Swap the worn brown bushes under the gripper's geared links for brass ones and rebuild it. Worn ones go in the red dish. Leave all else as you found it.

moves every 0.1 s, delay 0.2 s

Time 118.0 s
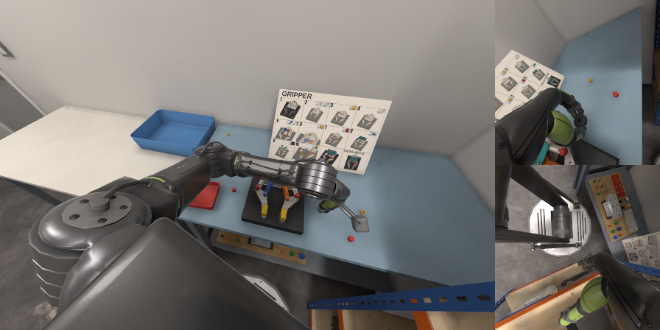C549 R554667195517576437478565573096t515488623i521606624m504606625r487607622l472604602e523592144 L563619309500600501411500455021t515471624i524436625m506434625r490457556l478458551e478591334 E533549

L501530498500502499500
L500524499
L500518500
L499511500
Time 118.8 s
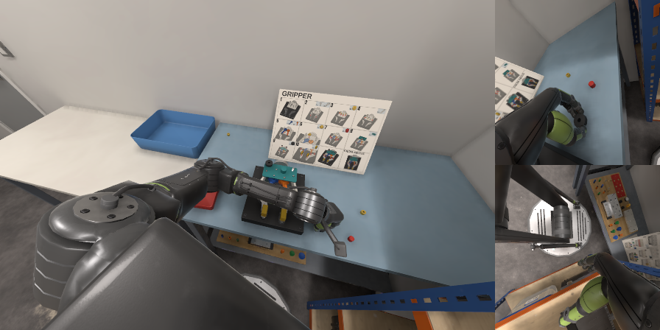C549 R554667195517576437478565573096t515488623i521606624m504606625r487607622l472604602e523592144 L565640304500600500407500464021t515471624i524436625m506434625r490457556l478458551e474600329 E533549

hold
Lt501488497i499506498m500506498
Lt500496499i500502499m500502499
Lt500501500i500499500m500499500
Lt500503500i500497500m500497500
Lt500504500i500495500m500495500
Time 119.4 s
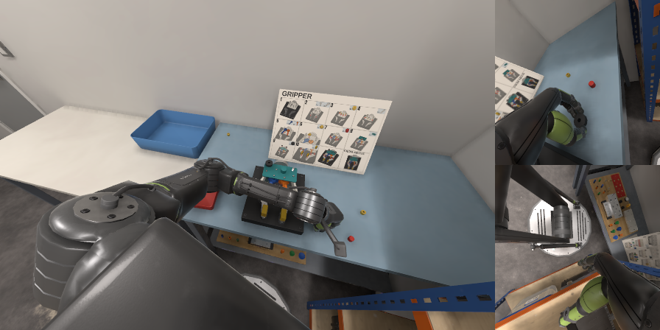C549 R554667195517576437478565573096t515488623i521606624m504606625r487607622l472604602e523592144 L565640304500600500407500464023t515473624i524435625m506434625r490457556l478458551e474600329 E533549

Lt500509500i500491500m500491500r500502503l501502502
Lt500506500m500495500r500502506l501503504
Li499496500r500502506l500501504
Lr500500502l500501503
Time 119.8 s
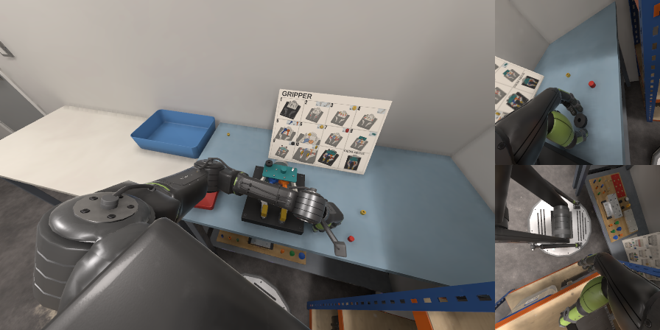C549 R554667195517576437478565573096t515488623i521606624m504606625r487607622l472604602e523592144 L565640304500600500407500464037t515479624i524428625m506426625r490458558l478459552e474600329 E533549

Lr500500502
L500499501r500501503l500500502
L500493501l501500502
L500485501r500500502e504491506
L499476501r500499502l500500502
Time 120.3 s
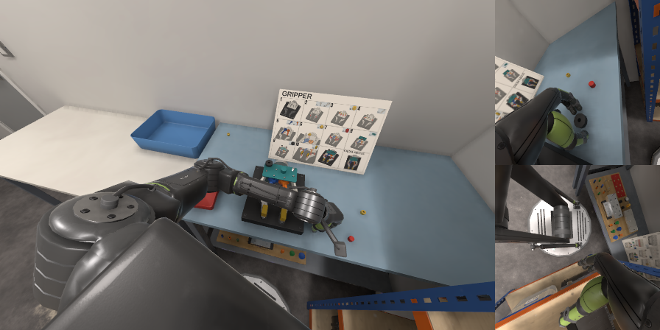C549 R554667195517576437478565573096t515488623i521606624m504606625r487607622l472604602e524592144 L565639305500600500407500464040t515481624i523425625m506426625r490460564l478461557e474600329 E533549

L498469503t500499500l500500502
L495460507t501494499i500502500m500502500r500500499l500500501
L490455513t500499500i501500500m501500500r500501500
L482465524t500494499i500503499m500503499r500500499
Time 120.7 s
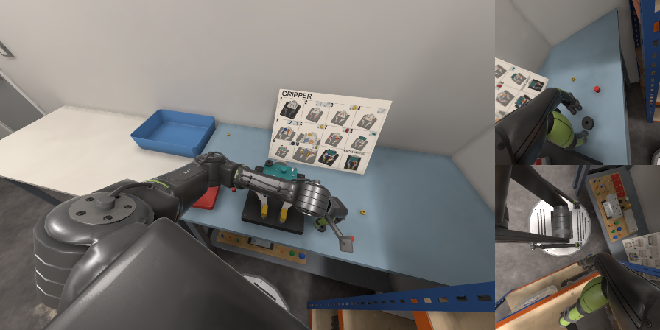C549 R554667195517576437478565573096t515488623i521606624m504606625r487607622l472604602e523592144 L565628305501600500407500464040t515480624i523426625m506426625r490459566l478461559e476594333 E533549

L475481535t500502500i500501500m500500501r500500501
L470492541
L469497543m500499501e453486508
L469500542
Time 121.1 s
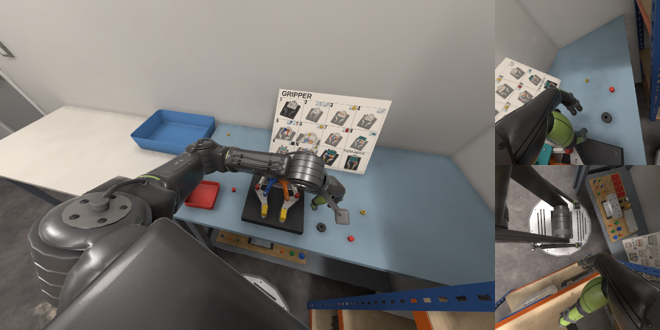C549 R554667195517576437478565573096t515488623i521606624m504606625r487607622l472604602e523592145 L558616315500600500407500464033t515476624i524428625m506428625r490460566l479461559e468588337 E533549

L469500542
L469500542
L470499542
L471500540
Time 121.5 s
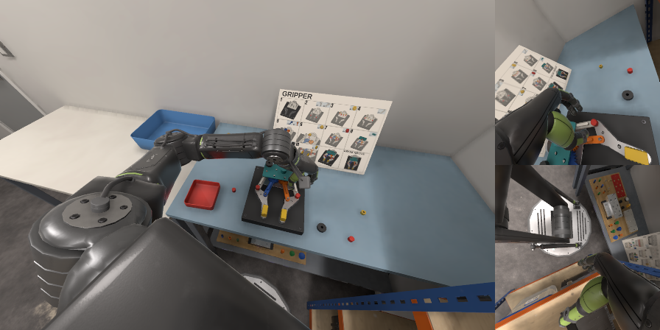C549 R554668195517576437478565573096t515488623i521606624m504606625r487607622l472604602e524592144 L544615333501600500407500464037t515479624i524427625m506427626r490460566l479461559e449583339 E533549

L474500537
L477500532
L481499526
L486499520
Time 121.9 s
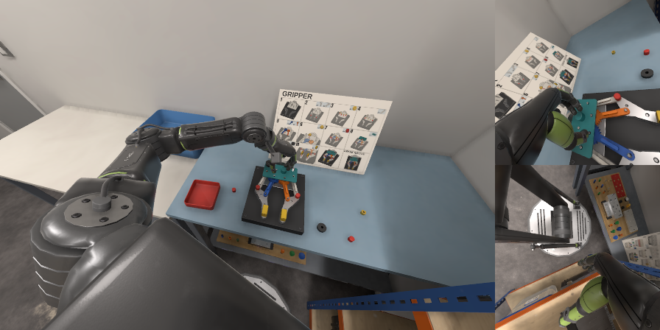C549 R554667195517576437478565573096t515488623i521606624m504606625r487607622l472604602e524592144 L530615352501600500407501464037t515479624i524427625m506427626r490460566l479461559e432577337 E533549

L490499515
L494500509
L498500504
hold
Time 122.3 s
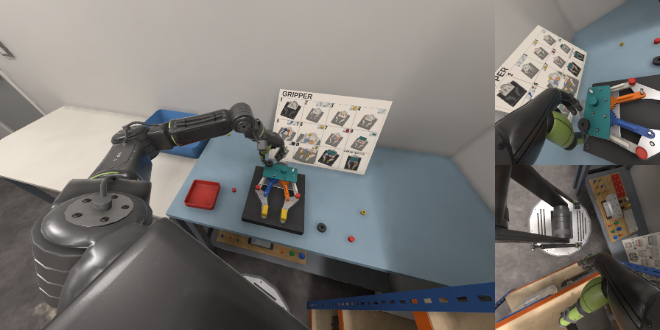C549 R554667195518576437478565573096t515488623i521606624m504606625r487607622l472604602e524592144 L524615360501600500407501464037t515479624i524427625m506427626r490460566l479461559e429576336 E533549

hold
hold
hold
hold
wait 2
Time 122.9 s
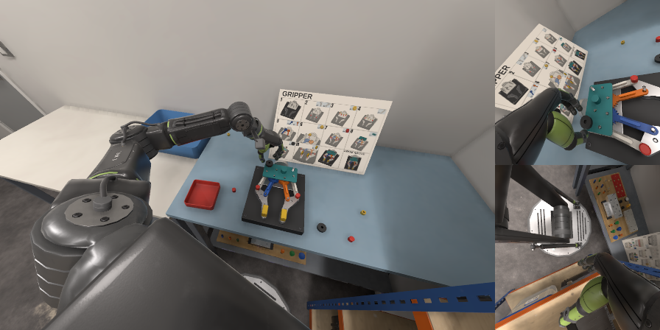C549 R554667195518576437478565573096t515488623i521606624m504606625r487607622l472604602e524592144 L524615361501600500407500464037t515479624i524427625m506427626r490460566l479461559e429575336 E533549

L502505499
L503511498
L502512499
L501509500
L500506500
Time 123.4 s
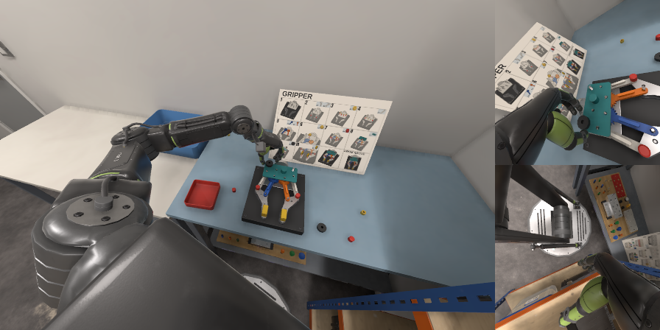C549 R554667195517576437478565573096t515488623i521606624m504606625r487607622l472604602e524592144 L524619360500600500407500464037t515479624i524427625m506427626r490460566l479461559e429577335 E533549

L500505500t500496500i500505500m500506499
hold
Lt500496501i500505500m500506500
Lt500497500i500505500m500505500
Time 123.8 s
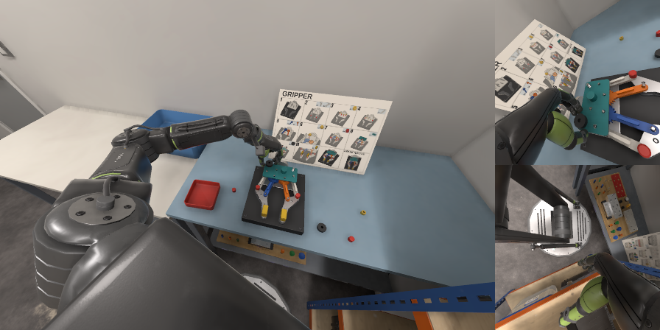C549 R554667195518576437478565573096t515488623i521606624m504606625r487607622l472604602e524592144 L524621360501600500407500464032t515477624i524430625m506430625r490460566l479461559e429578335 E533549

Lt500496500i500505500m500505500
Lt500495500i500505500m500501500
Lt500499500i500501500m500501500
Lt500493498i499503499m500504498r500500499
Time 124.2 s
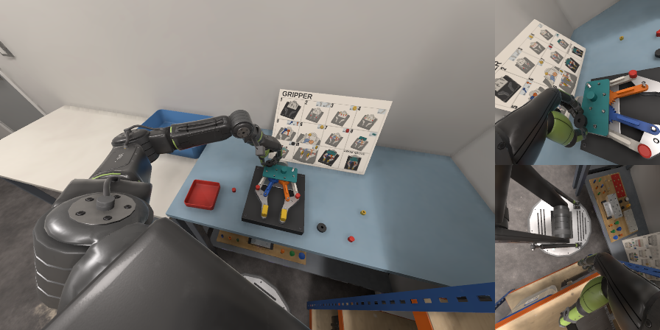C549 R554667195517576437478565573096t515488623i521606624m504606625r487607622l472604602e524592144 L524621360501600500407500464024t515474624i524436626m506435626r490460566l479461559e429578335 E533549

Lt501487496i499506498m500507497r500500497l501500497
Lt501488497i499505498
L501500499500498501500i499506498m500507498r500500497
L501499499500488501500r500500497l501500498
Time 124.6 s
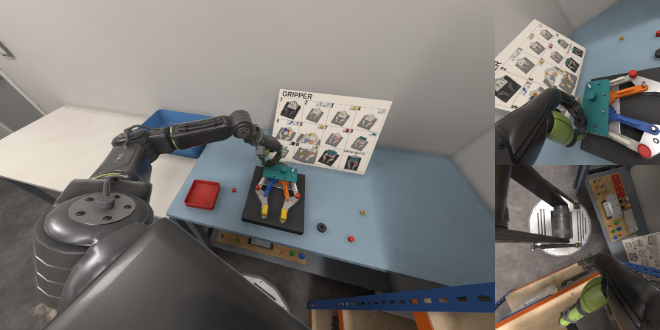C549 R554667195518576437478565573096t515488623i521606624m504606625r487607622l472604602e524592144 L524621360501600500407500464022t515473624i524436625m506435625r490460564l479461557e429578335 E533549

L501499499500475500500r500500497l501500498
L501499499500465500500t501488497m500508497r500500497l500500498e508506502
L501499499500461500500t501486496i499507498r500500497l500500498
L501499499500463500500t501484496i499508498m499509497l500500498
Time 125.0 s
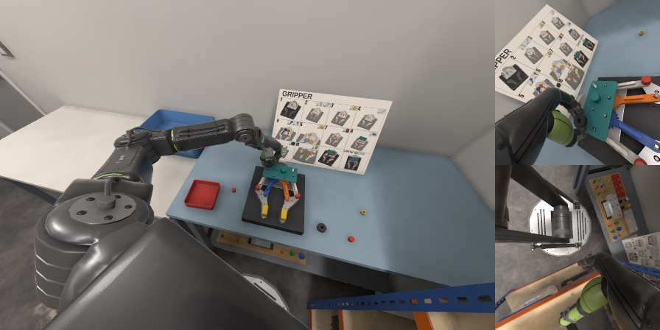C549 R554667195517576437478565573096t515488623i521606624m504606625r487607622l472604602e524592144 L524621360500600500419500441022t515473624i524436625m506435625r491460561l480461555e429579335 E533549

L501499499500469500500r500499498l500499498
L501497499500482501500
L501495499m500510496r499499499l500499499
L501496499500499500500
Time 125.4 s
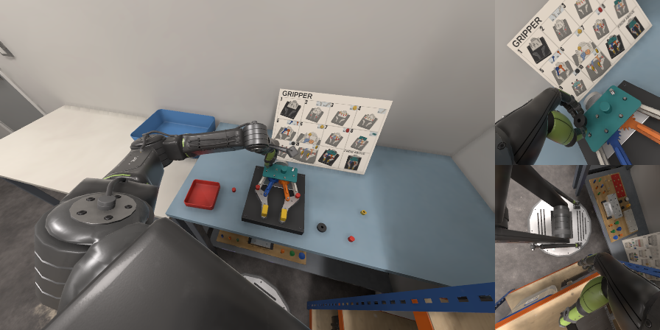C549 R554667195517576437478565573096t515488623i521606624m504606625r487607622l472604602e524592144 L524620360500600500459500409021t515472624i524437625m506435626r491460558l479460552e438584336 E533549

Lt501484495r499499499l500499499
hold
hold
L498494502r500498499l500499500
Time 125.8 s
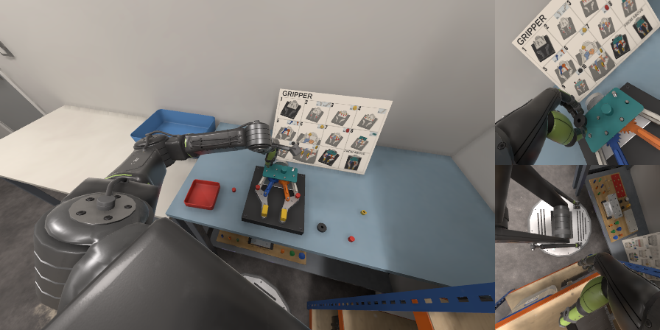C549 R554667195517576437478565573096t515488623i521606624m504606625r487607622l472604602e524592144 L524619360501600500460500408021t515472624i524437625m506436626r490459557l478459551e439583336 E533549

L494489507
L487489516
L480493524
L472496533
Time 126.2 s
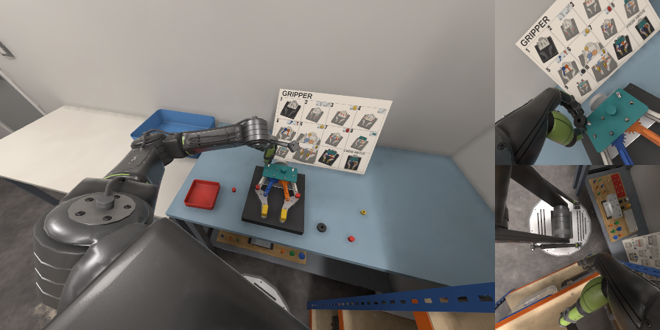C549 R554667195517576437478565573096t515488623i521606624m504606625r487607622l472604602e524592144 L521616364500600500459500409021t515472624i524437625m506436625r490457556l478458551e436581337 E533549

L467500539
L466505541e476487493
L469512537e482490494
L478525527
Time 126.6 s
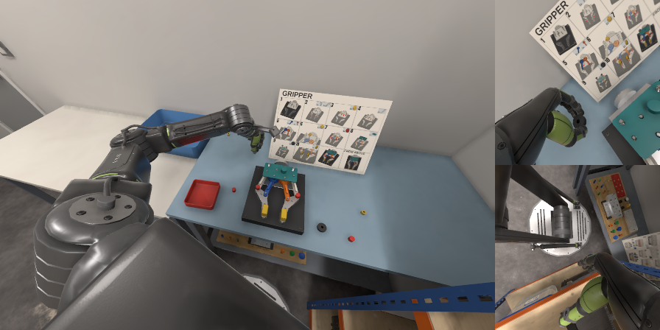C549 R554667195517576437478565573096t515488623i521606624m504606625r487607622l472604602e524592144 L510616378500600500459500409020t516472624i524439625m506436625r490457556l478458551e428578335 E533549

L486537516
L494538507
L498533503
L500526501
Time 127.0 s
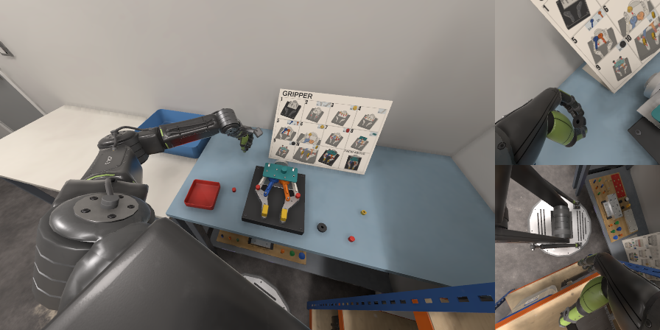C549 R554667195518576437478565573096t515488623i521606624m504606625r487607622l472604602e524592144 L500628388500600500459500409019t516472624i524439625m506436625r490457556l478458551e423577332 E533549

L500520500
L501511499
L501505499
hold
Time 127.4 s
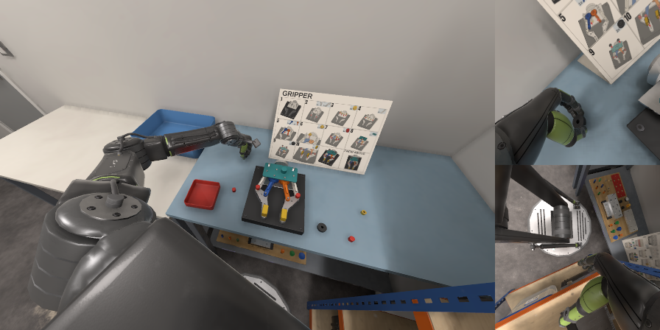C549 R554667195518576437478565573096t515488623i521606624m504606625r487607622l472604602e524592144 L500639388500600500459500409019t516472624i524439625m506436625r490457556l478458551e423581330 E533549

hold
L501500500
L501500500499500501500t500488497i499503499m500508497
Lt500496499i500501500m500503499
Lt500501500i500499500m500499500
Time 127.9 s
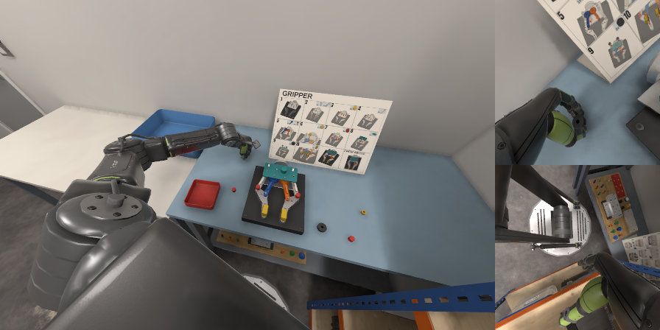C549 R554667195518576437478565573096t515488623i521606624m504606625r487607622l472604602e524592144 L500639389501600500459500409019t516472624i524439625m506436625r490457556l478458551e423582330 E533549

Lt500503500i500497500m500497500
Lt500505500i500495500m500495500
Lt500509500i500488500m500490500r500502503l501502503
Lt499506500m500493500r500503504l500501503
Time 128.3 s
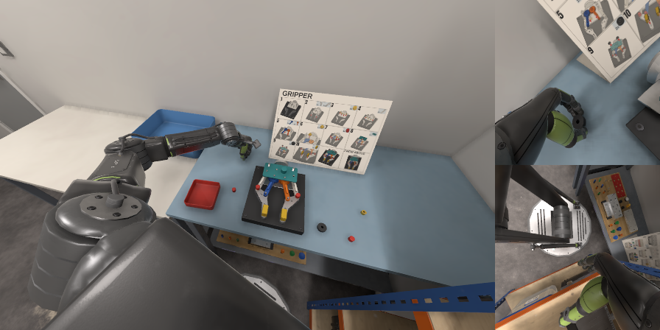C549 R554667195518576437478565573096t515488623i521606624m504606625r487607622l472604602e524592144 L500639388500600500459500409025t516475624i524437625m506433625r490457556l478458551e424582331 E533549

Lt499502500r500502506l500501504
L501497500r500501505l500501502
L501491500r500500504l500500502
L501484500l501502503
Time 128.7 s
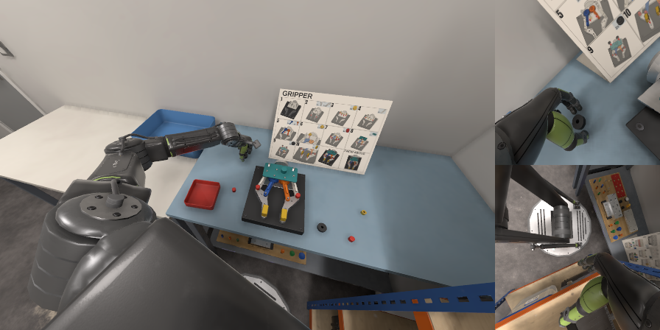C549 R554667195518576437478565573096t515488623i521606624m504606625r487607622l472604602e524592144 L500639388500600499459499409040t515481624i524426625m506425625r490460562l478460555e424582331 E533549

L502474499r500500502
L504466497500501500500t500496501i500504501m500505500r500500502l501501503
L509458492500503500500t500496501
L515456485500505500500t500499500i500501500m500501500
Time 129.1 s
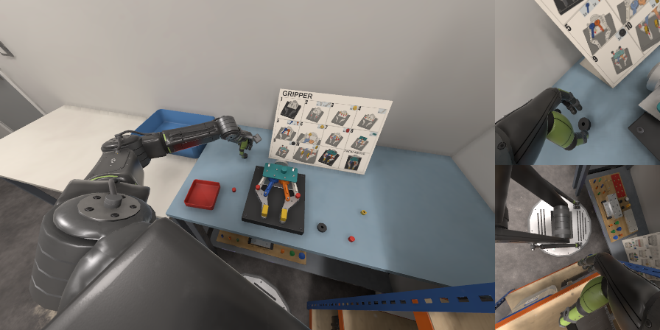C549 R554667195518576437478565573096t515488623i521606624m504606625r487607622l472604602e524592144 L501629388500600500459500409038t515480624i524426625m506427625r490460566l479462559e423578331 E533549

L526467475500508500500t500493498i500503499m500503499r500500499l500499500e508492507
L536484466500511500500t500499500i500501500m500501500r501500500e515499508
L540495463500513501500i500501500r501500500
L541498463500514500500r500500501
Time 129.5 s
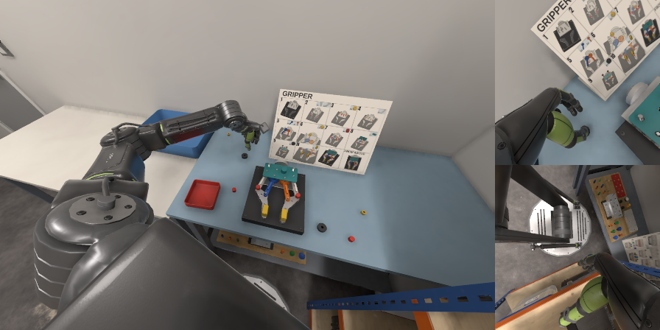C549 R554667195518576437478565573096t515488623i521606624m504606625r487607622l472604602e524592144 L511616378500600500449500414029t515474624i524430625m506431625r490460566l479461559e426576334 E533549

L539499464500513500500r499500500
L536499466500512500500
L530499471500510500500
L525499476499508500500
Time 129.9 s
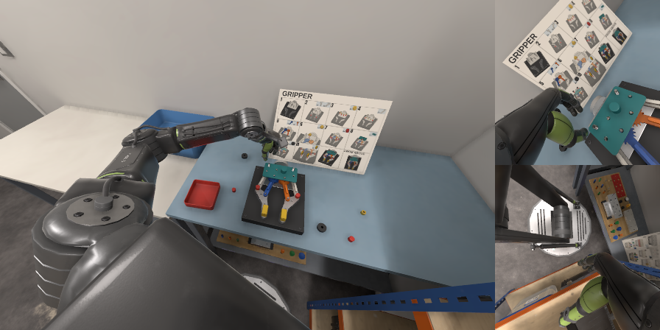C549 R554667195518576437478565573096t515488623i521606624m504606625r487607622l472604602e524592144 L525616364500600500435500424031t515476625i524430625m506430625r490460566l479460559e434579337 E533549

L520499481499506500500
L515499486500505500500
L509499492500503500500
L504499496
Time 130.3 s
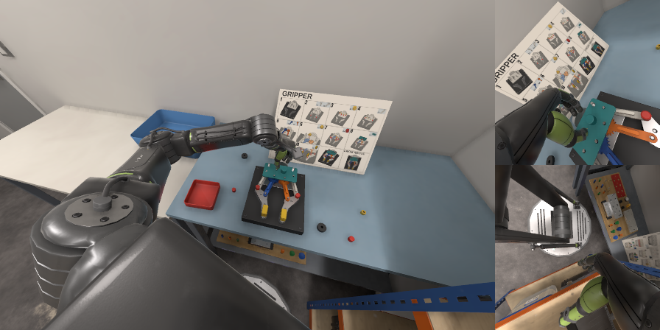C549 R554667195517576437478565573096t515488623i521606624m504606625r487607622l472604602e524592144 L536616355500600500426500432031t515476625i524430625m506430625r490460566l479460559e442582338 E533549

hold
hold
hold
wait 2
L500500500500501500500
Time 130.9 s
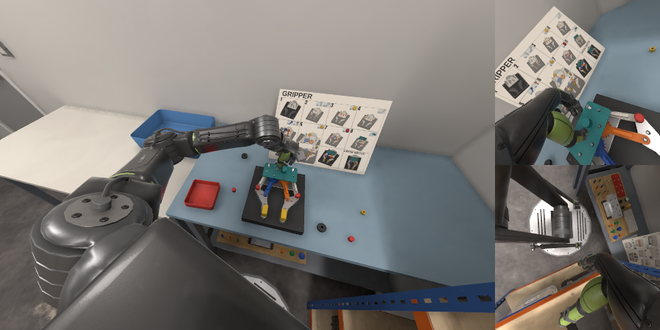C549 R554667195517576437478565573096t515488623i521606624m504606625r487607622l472604602e524592144 L537615353500600500425500434031t515476625i524430625m506430625r490460566l479460559e445583339 E533549

hold
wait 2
L501503500
L501507500
L501509499
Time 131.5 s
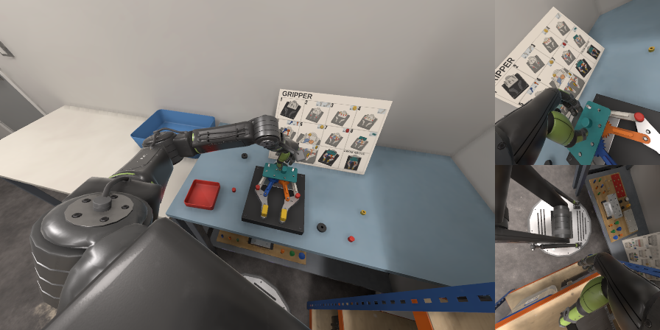C549 R554667195517576437478565573096t515488623i521606624m504606625r487607622l472604602e524592144 L537616353500600500425500434031t515476625i524430625m506430625r490460566l479460559e444582338 E533549

L501509499
L501507500
L501505500500499500500
L501504500
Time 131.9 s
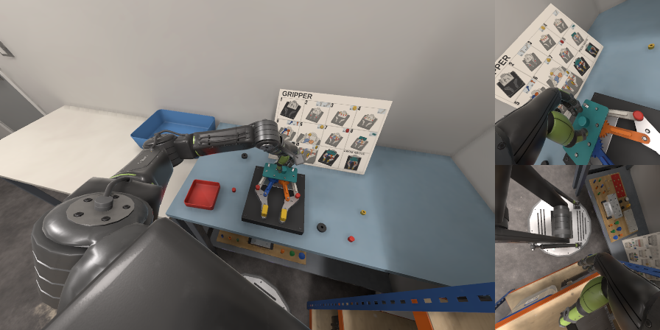C549 R554667195517576437478565573096t515488623i521606624m504606625r487607622l472604602e524592144 L537619353500600500425500434031t515476625i524430625m506430625r490460566l479460559e444584338 E533549

L500503500t500493499i500505500m500505500
L500502500
Lt500494500i500505500m500505500
Lt500496500i500505500m500505500
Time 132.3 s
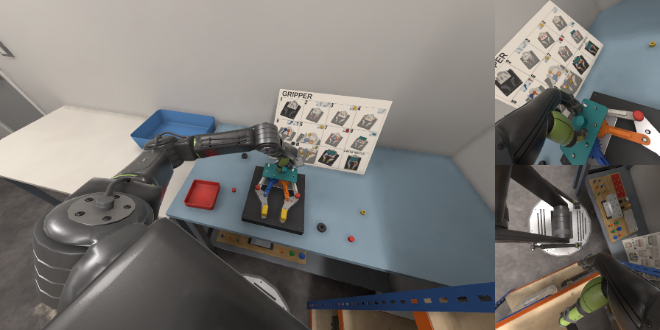C549 R554667195517576437478565573096t515488623i521606624m504606625r487607622l472604602e524592144 L537621353500600499425500434028t515475625i524431625m506431626r490460566l479460559e444585337 E533549

Lt500497500i500505500m500505500
Lt500501500i500505500m500503500
Lt500496499i500501500m500502499
Lt501487496i499504498m500505497r500500498l500500499
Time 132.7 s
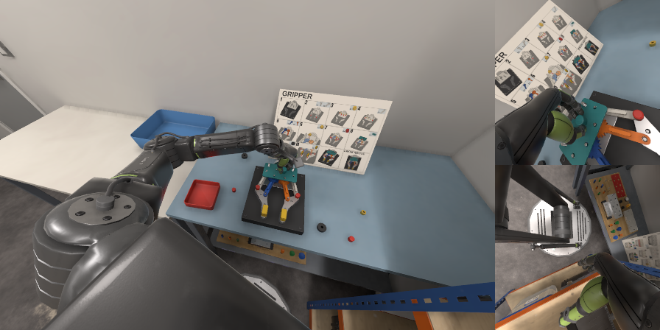C549 R554667195517576437478565573096t515488623i521606624m504606625r487607622l472604602e524592144 L537622353500600500425500434017t515470625i524439626m506438626r490460566l479460559e444585337 E533549

Lt502479493i498507497m499509496r500500497l500500497
Lt502478492i498509496m499510495r500500497
Lt502480493i498510497r500500497l501499498
L501497500m500511496r500500497l501499498
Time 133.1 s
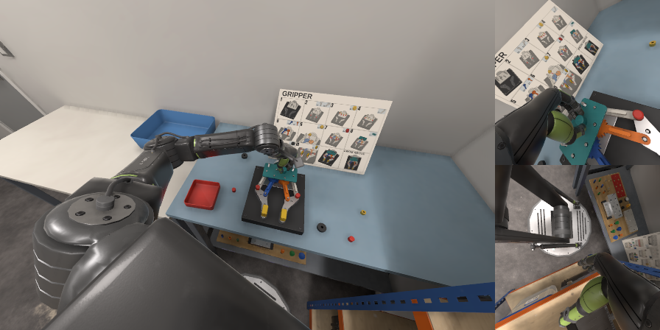C549 R554667195517576437478565573096t515488623i521606624m504606625r487607622l472604602e524592144 L537622353500600500425500434014t515467624i523439625m506438625r490460564l478460557e444585337 E533549

L500495500m500510496r500500497l501499498
L500490500r500500497l500500498e500493503
L500487500
L501487499r500499497l500500498
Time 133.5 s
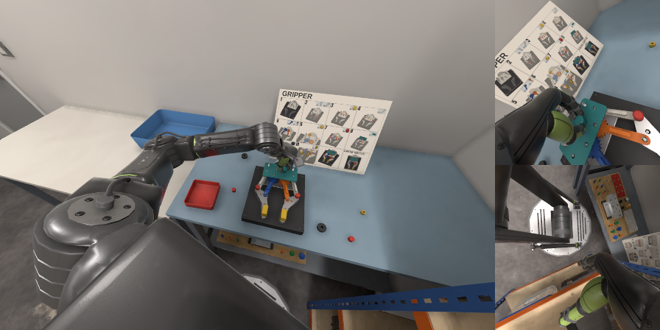C549 R554667195517576437478565573096t515488623i521606624m504606625r487607622l472604602e524592144 L537620353500600500425500434013t515467624i523439625m506439625r490460560l479459554e444584338 E533549

L501490499
L501493500
Lr500499499l500499499
L500499500
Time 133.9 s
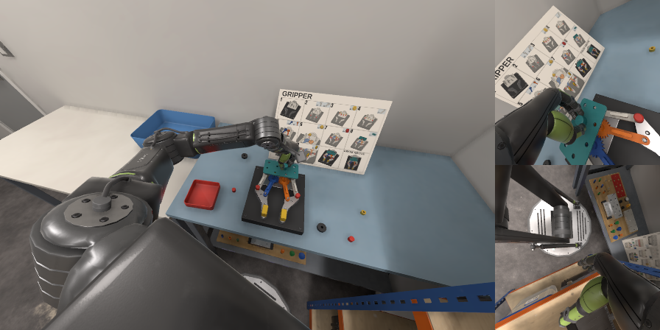C549 R554667195517576437478565573096t515488623i521606624m504606625r487607622l472604602e524592144 L537616353500600500425500434013t515467624i523439625m506439625r490459557l478459552e445582339 E533549

hold
L499499500t501480493r500499499l500500499
L495496501
L489493502
L479493504
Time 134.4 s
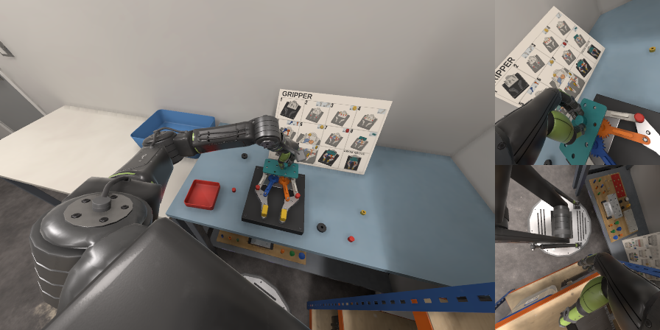C549 R554667195517576437478565573096t515488623i521606624m504606625r487607622l472604602e524592144 L536615353500600500425500434013t515467624i523439625m506439625r490458556l478458551e444582339 E533549

L468496507
L458498509500501500500
L451499510
L448499511
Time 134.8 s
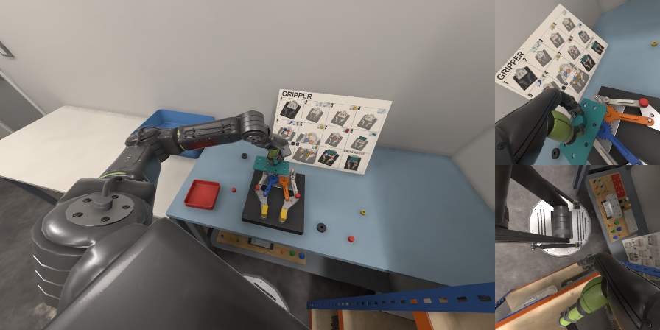C549 R554667195517576437478565573096t515488623i521606624m504606625r487607622l472604602e524592144 L526613355500600500425500434013t515467624i523439625m506439625r490458556l478458551e435579337 E533549

L448501511
L450507511500501500500
L455514510
L468527508
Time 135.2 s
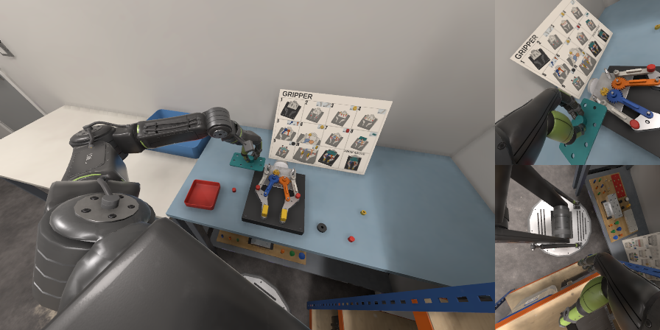C549 R554667195518576437478565573096t515488623i521606624m504606625r487607622l472604602e524592144 L503614360500600500424500435013t515467624i523439625m506439625r490458556l478458551e414570328 E533549

L483538504
L494539501
L499533501
L501525500
